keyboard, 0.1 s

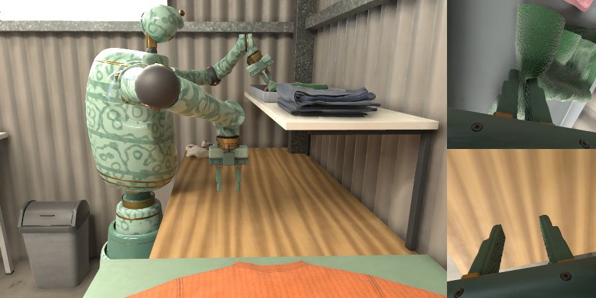R 15 338 939, 1 100 0, 100 -1 2, 43. L 213 65 1512, 56 83 1, 83 -56 2, 9. Base. Camera 1229, 0 23 97, 100 0 0

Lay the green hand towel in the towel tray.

L> f1 x4
